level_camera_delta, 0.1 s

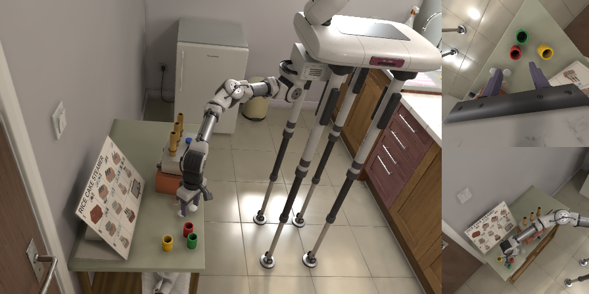R 3 954 821, 1 100 0, -58 0 -82, 56. Base. Camera 1113, 8 62 78, 99 -12 0

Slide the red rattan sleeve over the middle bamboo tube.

R501555498500501501500
